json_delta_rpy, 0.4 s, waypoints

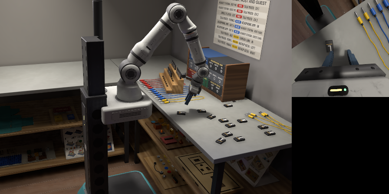R 425 -37 73, -25 25 -94, 50 86 10, 44. Base. Camera -491 -1542 796, 36 85 -38, 92 -38 3

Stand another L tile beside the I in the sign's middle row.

{"arm": {"position": {"x": -24.0, "y": -33.9, "z": -29.2}, "rotation": {"roll": -0.4, "pitch": 9.4, "yaw": -0.6}}, "base": {"forward": 0.1, "left": 0.0, "turn_left": 0.0}}
